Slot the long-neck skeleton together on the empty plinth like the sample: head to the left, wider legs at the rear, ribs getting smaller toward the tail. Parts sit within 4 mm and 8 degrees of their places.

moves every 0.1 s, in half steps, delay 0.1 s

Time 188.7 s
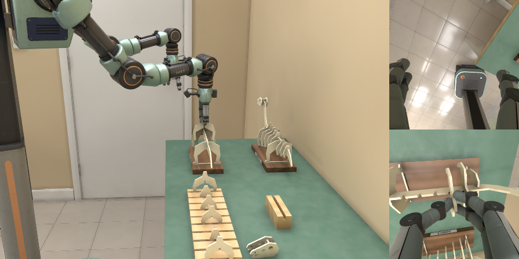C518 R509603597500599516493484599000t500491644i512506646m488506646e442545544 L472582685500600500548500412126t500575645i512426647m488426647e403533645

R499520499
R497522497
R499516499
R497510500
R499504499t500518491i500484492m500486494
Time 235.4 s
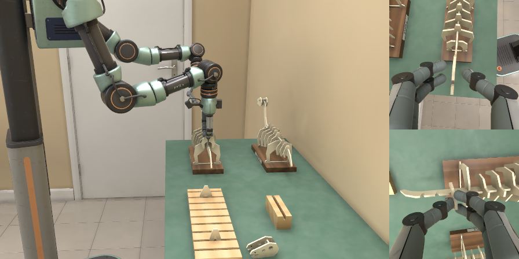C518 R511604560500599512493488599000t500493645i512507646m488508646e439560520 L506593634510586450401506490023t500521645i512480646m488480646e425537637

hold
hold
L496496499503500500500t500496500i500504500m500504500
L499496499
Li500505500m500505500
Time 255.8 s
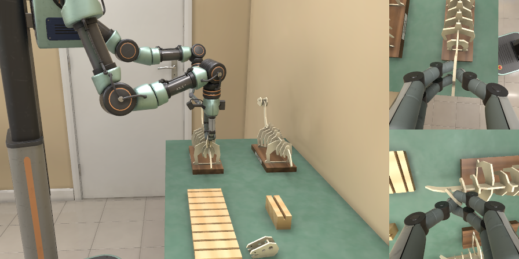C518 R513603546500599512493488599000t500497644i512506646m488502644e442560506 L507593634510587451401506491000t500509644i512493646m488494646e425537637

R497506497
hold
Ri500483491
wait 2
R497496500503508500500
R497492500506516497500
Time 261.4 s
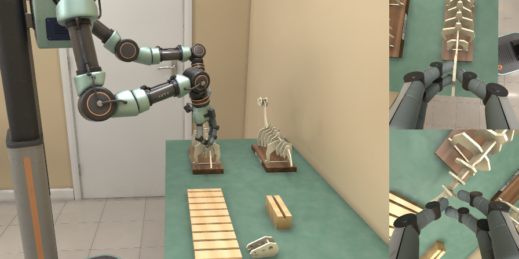C518 R512604544522595522561469573003t500483645i512513647m488493640e429561495 L507593634510587451401506491000t500509644i512493646m488493646e425537637

hold
hold
R500498503499512504500t500501500i500503500m500519506
R504500504496526510500m500523507
R509500508494534514500
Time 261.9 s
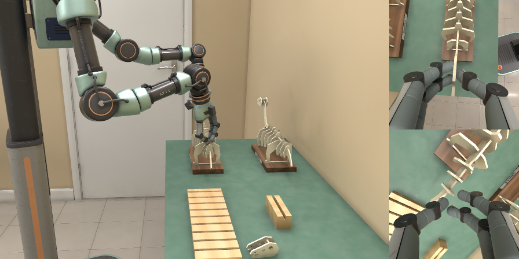C518 R512603544521596521566471569007t500483645i512514647m488501643e430561495 L506593634510587451401506491000t500509644i512493646m488493646e425537637

R511500508494538514500
R510500507493540513500
R510500507493542516500
R509500506493540516500
R509500503494538514500
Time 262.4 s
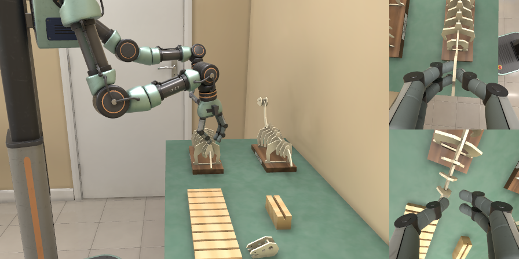C518 R516603546512599509589485542015t500484645i512516647m488515646e436561507 L507593634510587451401506491000t500509644i512493646m488494646e425537637

R506500503493538513500
R504500501493536513500
R504500499494532511500
R503500497496528510500
R499504499499516507500
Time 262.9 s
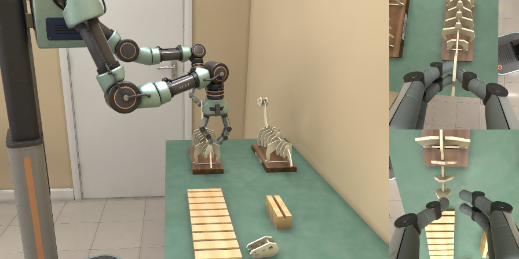C518 R517604546502600500599498511015t500484645i512516647m488516646e443559514 L507593634510587451401506491000t500509644i512493646m488494646e425537637

R499510499
R499512499
R496512499
R496514499t500499501
R496514499t500498501
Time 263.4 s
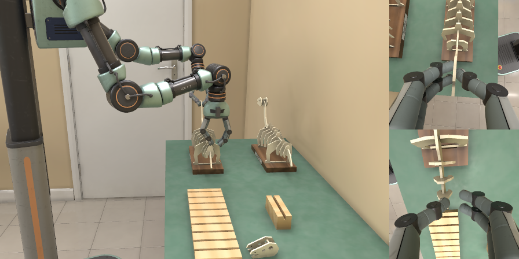C518 R517607546499600500600501507014t500485645i512516647m488516646e445559514 L506593634510587451401506491000t500509644i512493646m488494646e425537637

hold
R497502500
hold
Rt500498501
R497498500t500494501i500504500m500504500 Lt500486493i500513494m500512495
R499484499t500483500i500512500m500512500 Lt500495498i500504498m500504498
R500470494499494499500t500480500i500513500m500513500 Lt500501500i500499500m500499500
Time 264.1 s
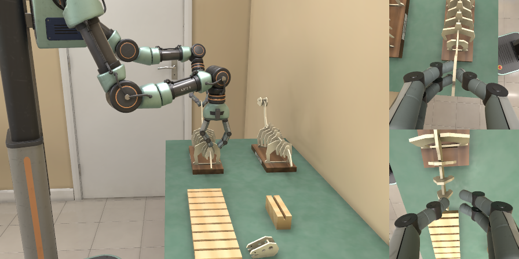C518 R517608546500600500600500507016t500483645i512516647m488516647e445559514 L506593634510587451401506491000t500509645i512493646m488493646e425537637

R508468477500472497500t500489500 L496492501t500502500i500498500m500498500
R517480457500450500500t500498500 L496486504t500503500i500497500m500497500
R524496445500436500500 L494474511t500504500i500496500m500496500
R525508443500430500500t500502500 L494464517t500511500i500488500m500488500
R525516443500428500500 L493456524t500509500
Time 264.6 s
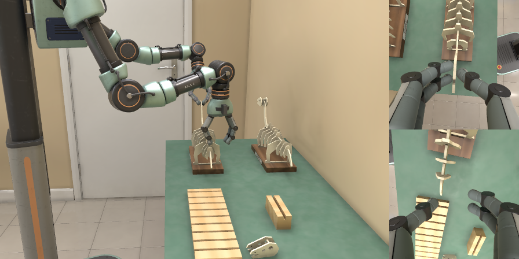C518 R521603538500600500593500538044t500468646i512529647m488529647e448557508 L506591635509587451401506491006t500513645i512490646m488490646e425537637

R524520445500428500500 L492450528
R524522445500428500500 L492450528
R524522445500428500500 L492456523
R525522443501428499500 L494468517
R525522443501428499500 L496478513
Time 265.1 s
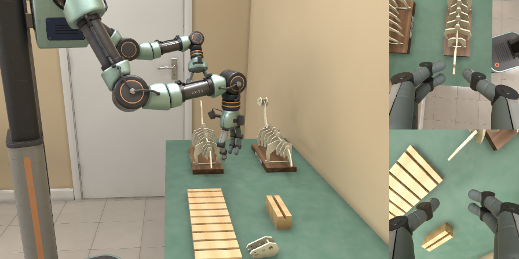C518 R528609524499600500550500587043t500469646i512529647m488529647e453554497 L505579642510587451401506491025t500522645i512479646m488479646e425536641

R521518450499438499500 L496488504
R515514459499448499500
R507508476499468499500
R501500493
hold
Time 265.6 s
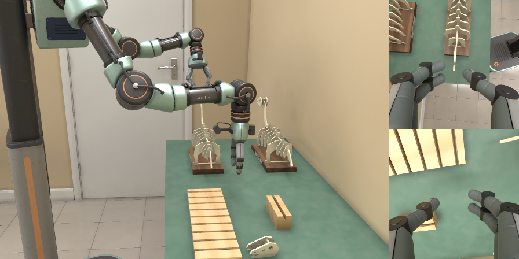C518 R534614512500600500501500600043t500469646i512529647m488529647e456550492 L505576643509587451401506491025t500522645i512479646m488479646e425535642

hold
hold
hold
B501496498
B502485491
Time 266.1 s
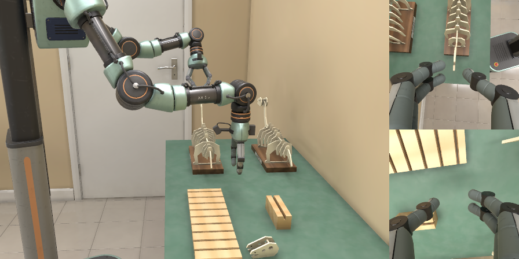C518 R534614512500600500501500600043t500469646i512529647m488529647e456550492 L505576643509587451401506491025t500522645i512479646m488479646e425535642

B503470481
B505456471
B506446466
B505443464
B505444464
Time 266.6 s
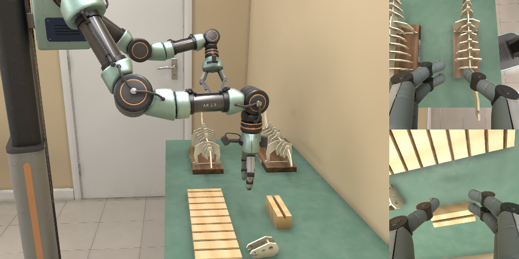C518 R539614480500600500510500600043t500469646i512529647m488529647e459550471 L522576613505587450400506500025t500522645i512479646m488479646e441535623

B504452468
B504465477
B502480486
hold
hold
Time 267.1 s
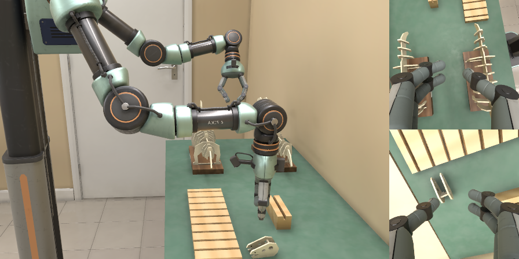C518 R540614447500600500519500598043t500469646i512529647m488529647e460550443 L536576582500587451401506509025t500522645i512479646m488479646e457535596

hold
R499498499500500500500
hold
hold
hold
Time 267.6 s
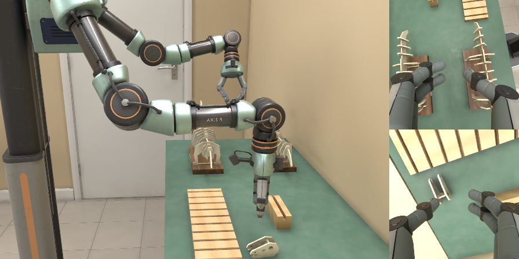C518 R540614449500600500519500598043t500469646i512529647m488529647e461550443 L535576584501587450401506509025t500522645i512479646m488479646e457535597

hold
hold
hold
R503516483500478500500
R508536463500454500500
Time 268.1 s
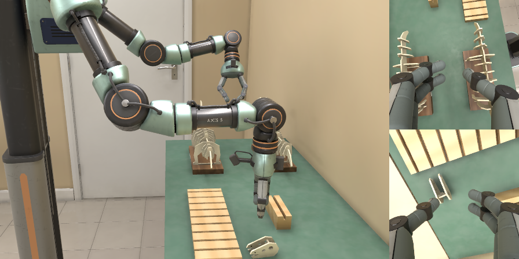C518 R541614449500600500517500599043t500469646i512529647m488529647e461550443 L535576584501587450401506509025t500522645i512479646m488479646e457535596

R509540456500448500500
R507534465500456500500
R503518480500472497500
hold
hold
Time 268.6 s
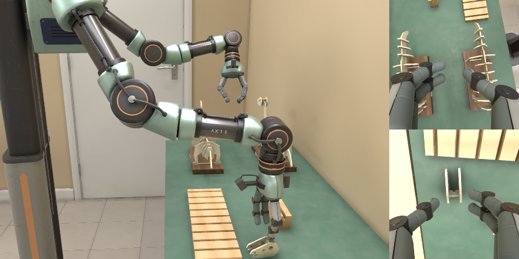C518 R543623440500600500481500598043t500469646i512529647m488529647e464548443 L536576583501587450401506509025t500522645i512479646m488479646e457535596

hold
R497498500 L497498500
hold
R499502501
R500508500499500501500
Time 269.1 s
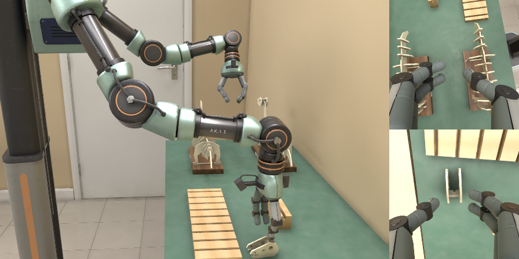C518 R543623440501600500481500598043t500469646i512529647m488529647e464548442 L535576583501587450401506509025t500522645i512479646m488479646e457535596

R500518500
R499528501
R497536503
R497534500
R497530500
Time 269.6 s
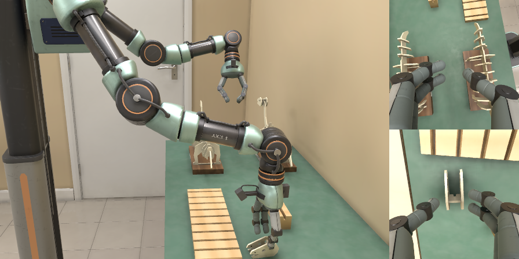C518 R543630440500600500481500598043t500469646i512529647m488529647e467547445 L535576583501587450401506509025t500522645i512479646m488479646e457535596

R496526501
R497516503
R499504501
hold
hold
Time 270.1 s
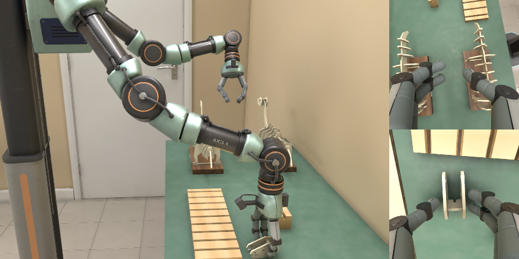C518 R543635440500600500481500598043t500469646i512529647m488529647e470546448 L535576583501587450401506509025t500522645i512479646m488479646e457535596

hold
hold
R494498500
hold
R496496499
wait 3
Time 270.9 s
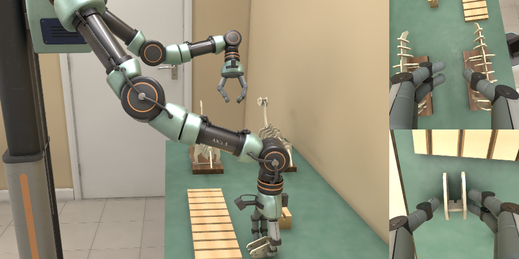C518 R543635439500600500481500598043t500469646i512529647m488529647e469547448 L535576583501587450401506509025t500522645i512479646m488479646e457535596

R497498503t500506500i500494500m500495500
hold
R499496504501500499500t500506500i500494500m500495500
Rt500506500i500494500m500495500
Rt500506500i500494500m500495500
Rt500506500i500494500m500495500
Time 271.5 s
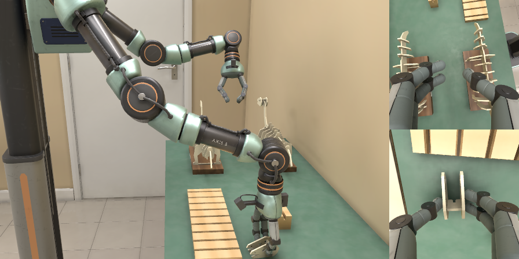C518 R543635440500600500481500598029t500477646i512522647m488523647e469547448 L535576583501587450401506509025t500522645i512479646m488479646e457535596

Rt500502499i500498499m500499500
Rt500507497i500494497m500495498
Rt500514495i500490496m500491497
R496494501t500518493i500486495m500488496
R496480501i500487496
R497464500500504500500m500488496
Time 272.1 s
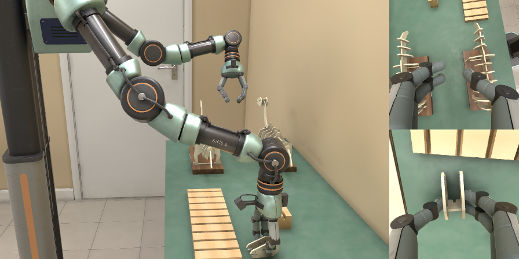C518 R543635440500600500481500598025t500479645i512520646m488521646e469547448 L535576583501587450401506509025t500522645i512479646m488479646e457535596

R499444501500520500500i500486496
R496434504500540500500
R496434504500554500500
R496438504501562501500
R496440504501566501500
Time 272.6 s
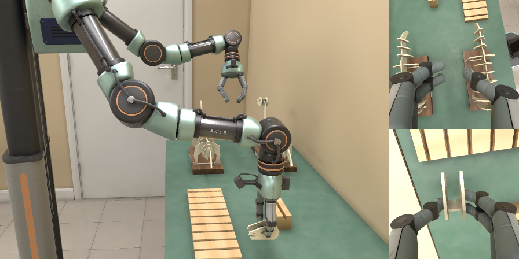C518 R543622440501600500507500600024t500480645i512520647m488521646e464548442 L535576583501587450401506509025t500522645i512479646m488479646e457535596

R497442503500566500500
R496444504500566500500
R496442504500566500500
R496442504501566501500
R496442504501566501500
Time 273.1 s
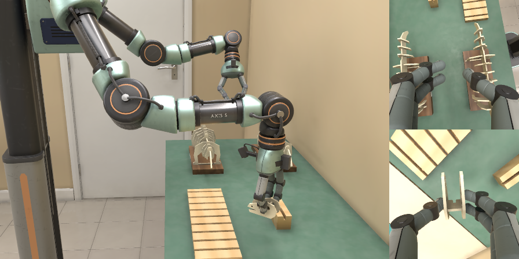C518 R542607441501600500562500578024t500480645i512520647m488521646e462547437 L535576583501587450401506509025t500522645i512479646m488479646e457535596

R496442504500566500500
R496442504500568500500
R496444504500566500500
R496444504500566500500
R496442504500566500500
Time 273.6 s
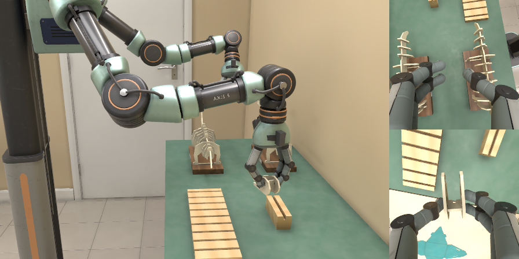C518 R542592442501600500596499528024t500480645i512520647m488521646e463544433 L535576583501587450401506509025t500522645i512479646m488479646e457535596

R496442504500564500500
R496448504500558500500
R497460503501546501500
R497478503501526501500
hold
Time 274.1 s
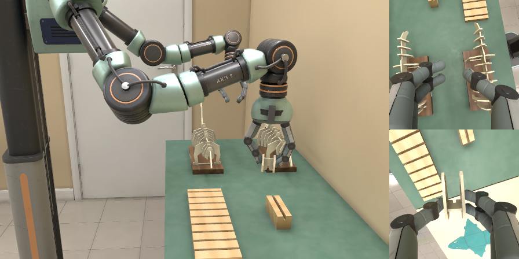C518 R542579443500600500597500475024t500480645i512520647m488521646e465540430 L535576583501587450401506509025t500522645i512479646m488479646e457535596

hold
hold
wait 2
R497496500 B500503505
B500508514
B500514525
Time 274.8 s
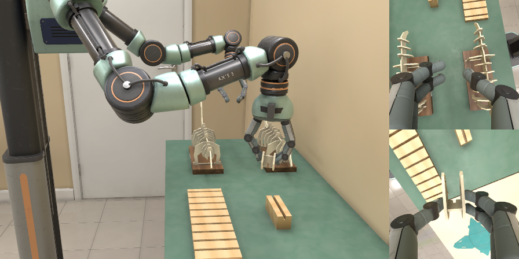C518 R542578444500600501596500472024t500480645i512520647m488521646e466540431 L535576584501587450401506508025t500522645i512479646m488479646e457535597

B499519536
B498524545
B498529553
R496496501499500499500 B498533561
B498536567
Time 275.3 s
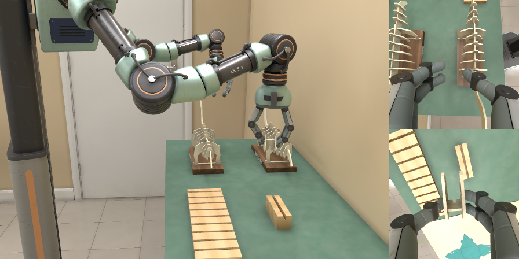C518 R549578476500600501599500486024t500480645i512520647m488521646e475540453 L522576614508587451400506494025t500522645i512479646m488479646e442535616

B497539572
B497542578
B496543579
B496544583
B496543580
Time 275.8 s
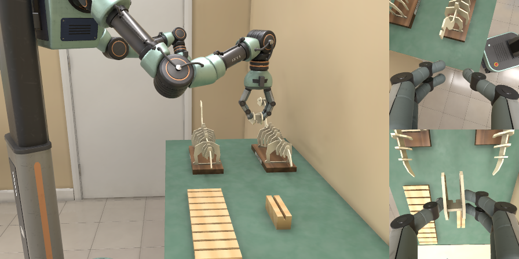C518 R548578540500600500599500513024t500480645i512520647m488521646e483540497 L485576665521587455406506467025t500522645i512479646m488479646e407535645

B496543580
R496498496t500515495m500487496 B497540575
B497538571
B497535566
B498532558
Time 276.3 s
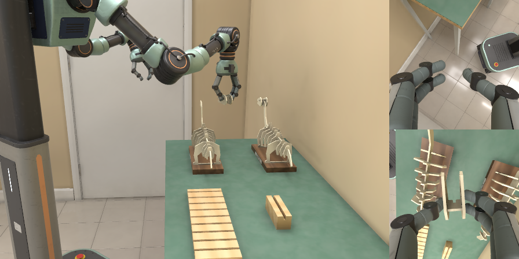C518 R528578604500600500591500541024t500479645i512520647m488521646e478540545 L431576706533587463419506442025t500522645i512479646m488479646e363535665

B499528552
B499523542
B499517533
B499512523
B500506513
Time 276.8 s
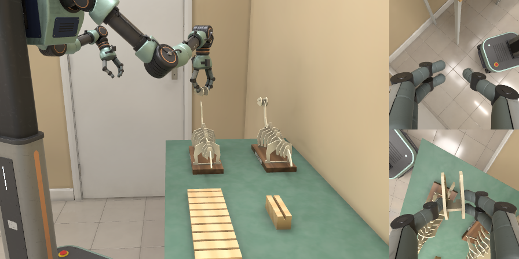C518 R506578640500600500583500556024t500479645i512520647m488520646e468540573 L393576724540586469431506428025t500522645i512479646m488479646e334535670

hold
hold
hold
hold
hold
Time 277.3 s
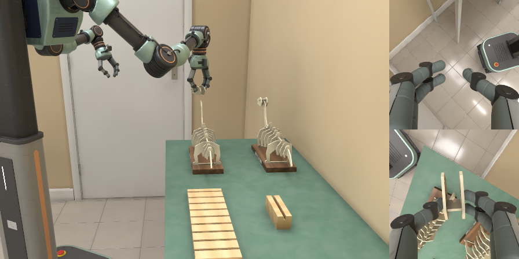C518 R504578644500600500581500558024t500479645i512520647m488520646e467540576 L389576724540587470432506427025t500522645i512479646m488479646e331535671

hold
R498498490500526500500
R504500482500554500500
R508502477500566500500
R508504477500562500500
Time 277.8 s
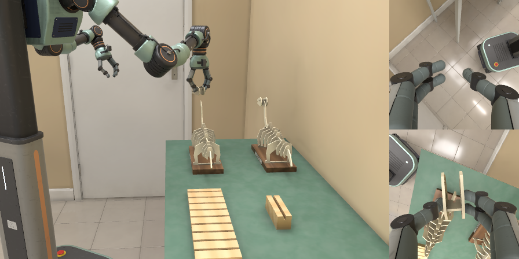C518 R504578642500600500591500542024t500479645i512520647m488520646e468540574 L388576725540587470432506427025t500522645i512479646m488479646e331535671

R503512483500546500500
R498518490501526499500
R497514494500512500500
hold
hold
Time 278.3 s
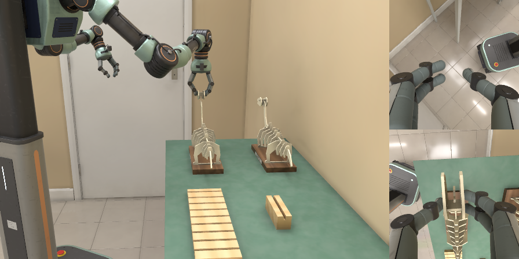C518 R506582639500600500600500507024t500479645i512520647m488520646e468539570 L389576725540587470432506427025t500522645i512479646m488479646e331535671

hold
R497502500500502497500
R497510503499502496500
R496516501497502497500
R497520500
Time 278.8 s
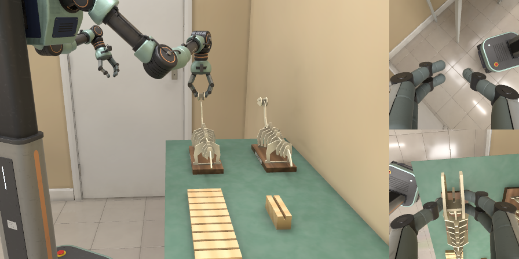C518 R506584639501600499600499506024t500479645i512520647m488520646e467540571 L389576725540587470432506427025t500522645i512479646m488479646e331535671

R497522497500500500500
R497520497
R497516497
R496512496
R496506499
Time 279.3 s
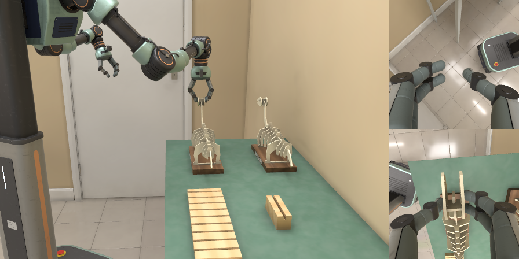C518 R506590639501600499600499505024t500479645i512520647m488520646e465542571 L389576725540587470432506427025t500522645i512479646m488479646e331535671

hold
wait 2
Rt500508497i500493498m500494498
Rt500501500i500499500m500499500
Rt500498500i500501500m500501500
Rt500498500i500503500m500503500
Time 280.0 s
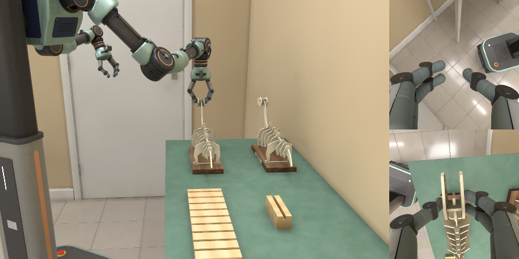C518 R506590639501600499600499505026t500478646i512521647m488521647e465543571 L389576725540587470432506427025t500522645i512479646m488479646e331535671

Rt500497500i500504500m500504500
Rt500493500i500508500m500508500
Rt500485500i500515500m500515500
Rt500482500i500518500m500517500
Rm500513500
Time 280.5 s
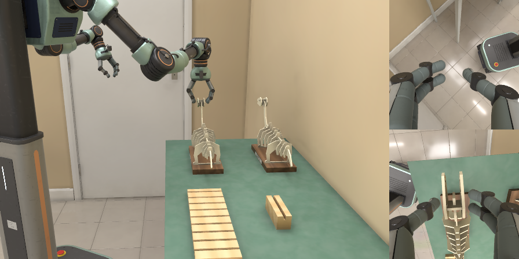C518 R506590639501600499600499505049t500466646i512532647m488533647e465542571 L389576725540587470432506427025t500522645i512479646m488479646e331535671

hold
hold
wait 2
R497496497
R497488497
R497472497
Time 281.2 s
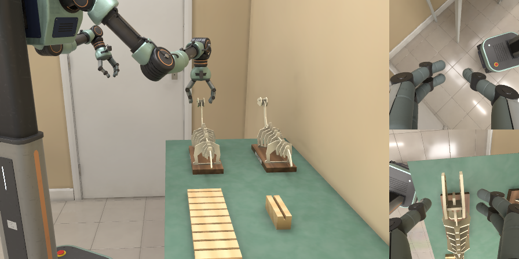C518 R506590639501600499600499505069t500456646i512543647m488542647e465542571 L389576725540587470432506427025t500522645i512479646m488479646e331535671

R493456499
R486444494
R463450486
R432468475
R405490466
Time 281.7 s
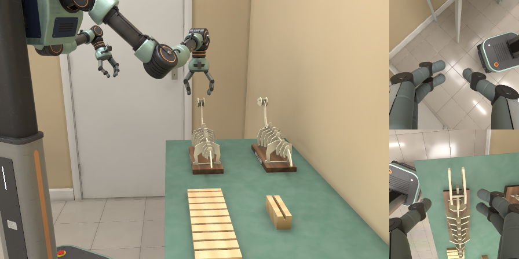C518 R502580638502600499600498505069t500456646i512543647m488542647e468540568 L389576725540587470432506427025t500522645i512479646m488479646e331535671

R388506460
R385520460
R388528463
R408526468
R430520477
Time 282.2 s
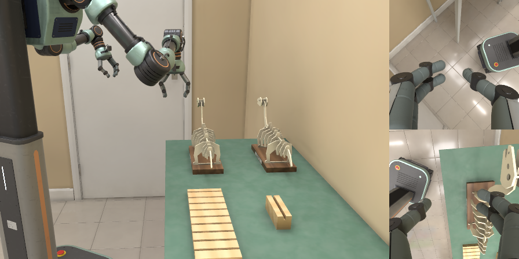C518 R475582628502600499600498506069t500456646i512543647m488542647e461544553 L389576724540587470432506427025t500522645i512479646m488479646e331535671

R460510486
hold
R496500499
hold
R499498499
